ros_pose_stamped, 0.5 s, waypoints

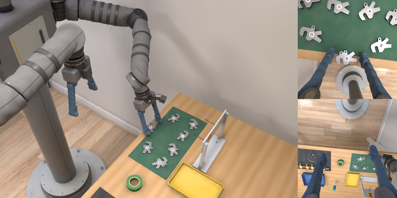R 399 -115 292, 0 0 -100, -7 100 0, 124. L 585 85 24, 30 -7 -95, -22 -97 0, 74. Camera 879 -654 965, -28 66 -70, 92 40 1
right_pose: {position: {x: 0.3994, y: -0.1150, z: 0.2921}, orientation: {x: 0.034, y: -0.999, z: -0.001, w: 0.000}}
right_gripper: {position: 0.1240}
left_pose: {position: {x: 0.5848, y: 0.0853, z: 0.0243}, orientation: {x: 0.981, y: -0.111, z: 0.157, w: 0.018}}
left_gripper: {position: 0.0740}

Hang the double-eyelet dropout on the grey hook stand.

right_pose: {position: {x: 0.3994, y: -0.1151, z: 0.2920}, orientation: {x: 0.034, y: -0.999, z: -0.001, w: 0.000}}
left_pose: {position: {x: 0.5804, y: 0.0858, z: 0.0145}, orientation: {x: 0.982, y: -0.106, z: 0.156, w: 0.017}}
